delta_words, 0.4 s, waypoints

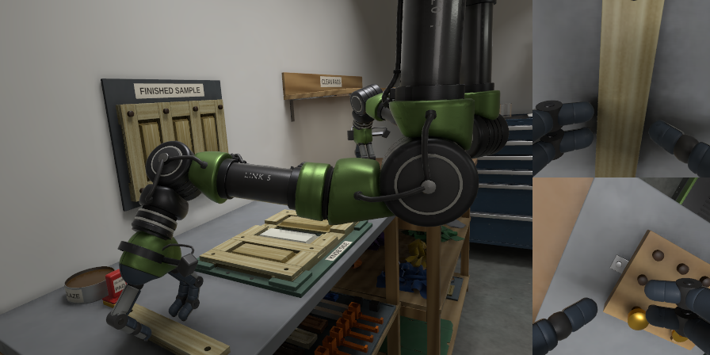R 297 228 1146, 0 100 0, 0 0 -100, 37, tips 0 -27 129, 12 26 130, -12 26 130. L -182 309 485, 2 100 1, -61 2 -80, 43, tips 0 31 130, 12 -30 131, -12 -29 131. Base. Camera 320, -2 19 98, 100 9 0

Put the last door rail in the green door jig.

R right 0 open 1t500501500i500500500m500500500 L left 1 down 5 tipaway 0 close 3t500496500i500504500m500504500 B500500500
